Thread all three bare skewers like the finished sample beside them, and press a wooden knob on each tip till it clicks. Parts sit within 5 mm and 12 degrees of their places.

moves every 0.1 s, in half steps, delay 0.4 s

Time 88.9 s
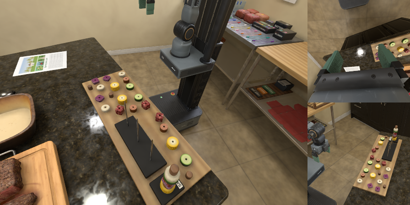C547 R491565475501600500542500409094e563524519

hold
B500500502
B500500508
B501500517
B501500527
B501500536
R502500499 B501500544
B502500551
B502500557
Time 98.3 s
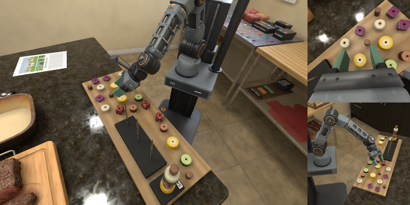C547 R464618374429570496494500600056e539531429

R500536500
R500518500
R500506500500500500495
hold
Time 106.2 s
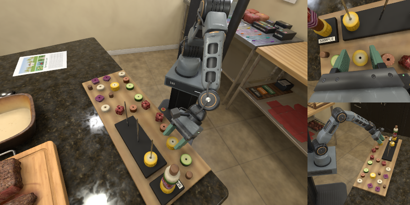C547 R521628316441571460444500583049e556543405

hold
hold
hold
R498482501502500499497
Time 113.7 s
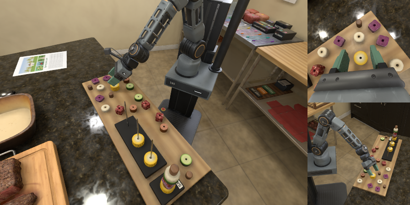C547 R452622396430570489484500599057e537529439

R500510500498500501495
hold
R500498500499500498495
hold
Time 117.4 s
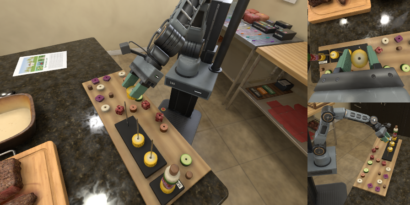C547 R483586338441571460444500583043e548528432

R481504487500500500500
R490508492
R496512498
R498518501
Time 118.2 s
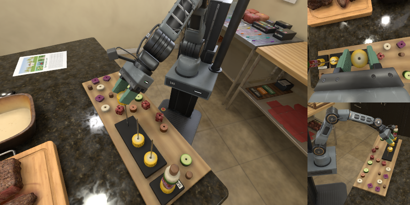C547 R476589333442571460444500583043e544531426

R499594498
R499596498
R499590498
R499578498
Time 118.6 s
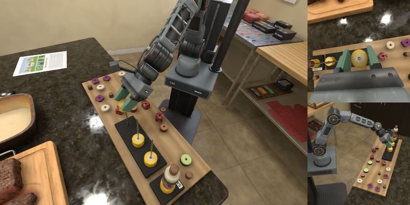C547 R476602333442571460444500583043e542533423

R500558500498500501500
R500538500498500501511
R500520500500500500500
hold
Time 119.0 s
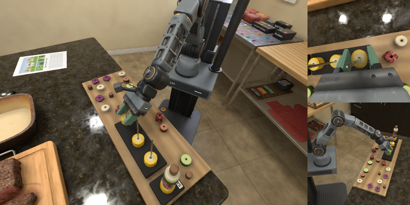C547 R476621333442571460443500582043e538538416

hold
hold
hold
hold
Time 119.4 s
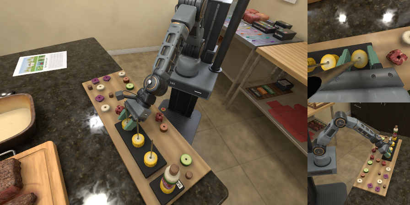C547 R476626333442571460443500582053e537540414

hold
R511486509
R524474520500500500490
R526466533
R518470543
R501482550
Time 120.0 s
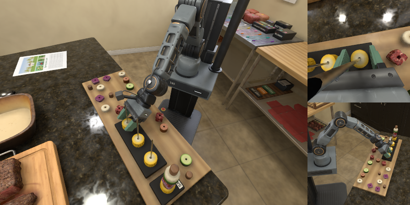C547 R477625334442571460443500582054e538539415

R489494554
R487504562
R496508571
R503506561
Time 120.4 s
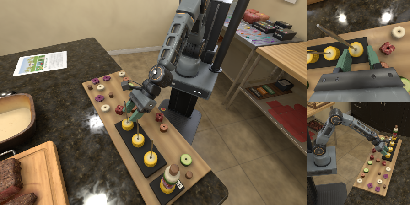C547 R480619342442571460443500582044e542533423

R505506543
R502504520
hold
hold
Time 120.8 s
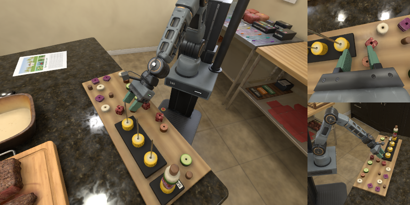C547 R479620356442571460443501582044e543530430

hold
R500520500
R500540500501500502495
R500548500
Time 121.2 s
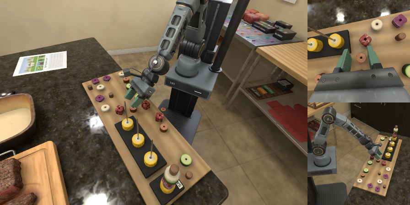C547 R480620358442571460443500582044e544529432

R500540500498500501500
R500524500
hold
R500500500500500500496
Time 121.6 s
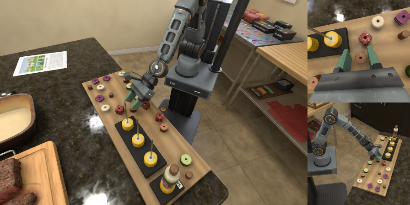C547 R480627358442571461443499583044e541531428

hold
R500500500500500500495
hold
hold
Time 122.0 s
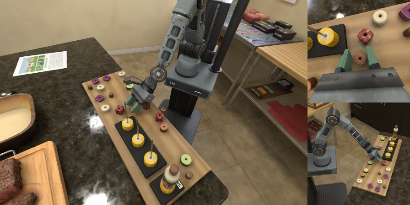C547 R480630358441571460444500583035e540532427

R500500500500500500496
hold
hold
R500492500
R502480499
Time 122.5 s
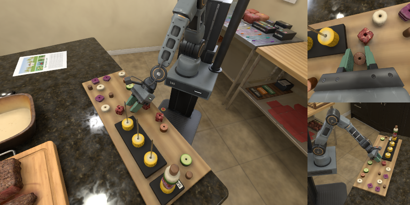C547 R480630358441570460444500583031e540532427

R504468492
R508462487502500499500
R511458480
R515456473
R521456464
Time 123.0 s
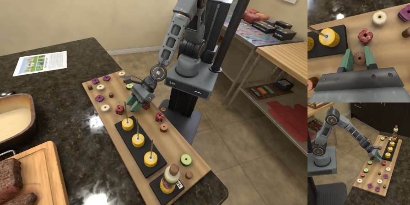C547 R480627358441570460444500583031e542531428

R526452453
R534446440
R540442428
R543444419
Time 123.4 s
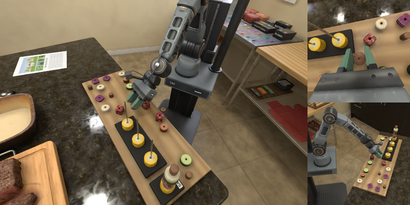C547 R482620354442571460443500582031e544530430

R544446416
R545448415
R545448415
R544450413499500498500
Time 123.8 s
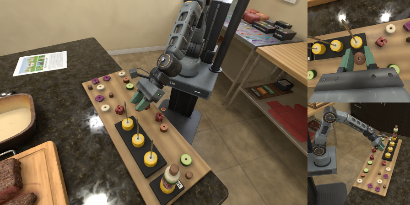C547 R490607340441571460443500582031e548530427

R542452413
R535454414
R527460423
R514472444
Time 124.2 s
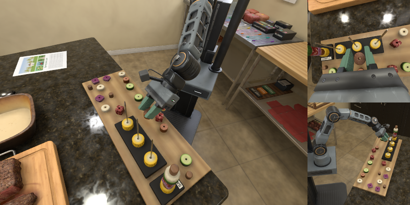C547 R498598324441571460444499583031e549533421

R502482464
R497490482
hold
hold
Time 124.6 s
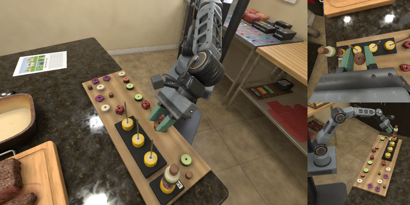C547 R506588305442571461444500583031e550541407

hold
R488500494
R478502486
R474504484
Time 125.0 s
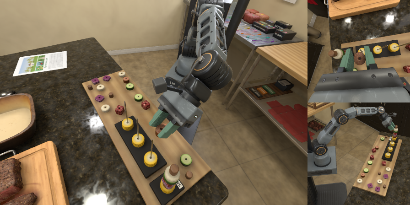C547 R506586302442571460443500582031e550543405

R476502487
R484502491
R491506494
R498514497
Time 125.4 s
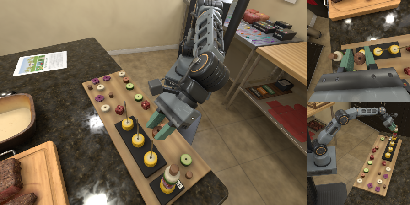C547 R502587300442571460443500582031e549546403

R500518500
R500534500
R500550500
R499574498
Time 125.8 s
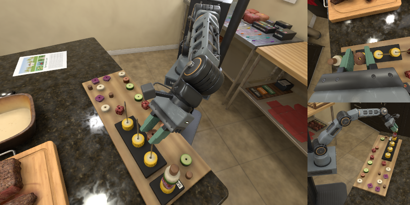C547 R500588298442571460443500582031e547547401

R499592498
R500600500
R500590500
R500568500
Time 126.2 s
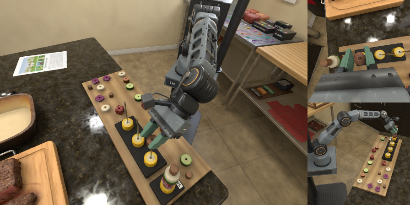C547 R500596298442571460443500582031e547548401

R500546500500500500511
R500522500
hold
hold
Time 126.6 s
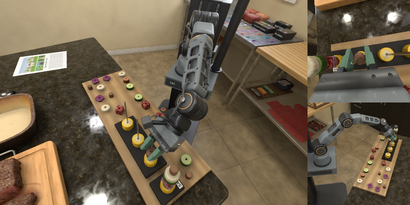C547 R500617298442571460444500583031e546553397

hold
hold
R516498513
R533498530
